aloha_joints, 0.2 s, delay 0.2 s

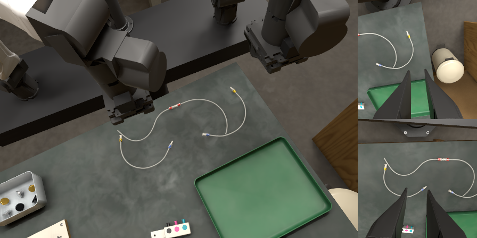R joints 49 20 84 74 90 51, 262 -17 165, 3 4 -100, 4 100 4, 31. L joints 9 1 99 79 90 8, 293 258 196, 2 0 -100, 2 100 0, 22. Camera 573 29 637, -41 5 -91, 35 93 -11
[0.155, 0.016, 1.729, 1.379, 1.571, 0.131, 0.29, 0.850, 0.343, 1.461, 1.285, 1.565, 0.890, 0.41]

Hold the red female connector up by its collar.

[0.266, -0.049, 1.850, 1.253, 1.523, 0.017, 0.29, 0.817, 0.132, 1.763, 1.046, 1.447, 1.042, 0.29]
